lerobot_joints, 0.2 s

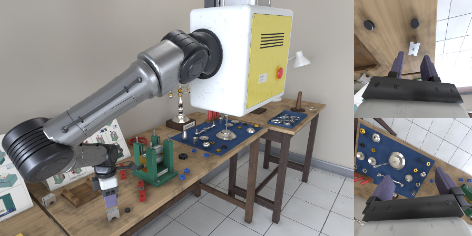R joints -42 121 12 125 96 -71 12, 327 -422 320, -31 -21 -93, -57 82 0, 94. L joints 28 66 -76 117 46 -65 126, 299 332 77, 0 0 -100, -92 38 0, 40. Torso joints 488. Base. Camera -376 710 625, 64 -70 -32, -74 -67 -2
{"right_j1.pos": -42.2, "right_j2.pos": 120.8, "right_j3.pos": 11.8, "right_j4.pos": 124.9, "right_j5.pos": 96.4, "right_j6.pos": -70.9, "right_j7.pos": 11.5, "right_grip.pos": 100, "left_j1.pos": 27.6, "left_j2.pos": 65.7, "left_j3.pos": -75.5, "left_j4.pos": 117.2, "left_j5.pos": 46.0, "left_j6.pos": -64.8, "left_j7.pos": 126.0, "left_grip.pos": 43, "t1.pos": 488.0, "forward.pos": 0.0, "left.pos": 0.0, "turn_left.pos": 0.0}

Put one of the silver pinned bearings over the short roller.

{"right_j1.pos": -42.1, "right_j2.pos": 120.7, "right_j3.pos": 11.7, "right_j4.pos": 124.9, "right_j5.pos": 96.4, "right_j6.pos": -71.0, "right_j7.pos": 11.5, "right_grip.pos": 100, "left_j1.pos": 26.3, "left_j2.pos": 64.1, "left_j3.pos": -75.9, "left_j4.pos": 114.8, "left_j5.pos": 44.5, "left_j6.pos": -63.4, "left_j7.pos": 126.1, "left_grip.pos": 43, "t1.pos": 488.0, "forward.pos": 0.0, "left.pos": 0.1, "turn_left.pos": 0.0}
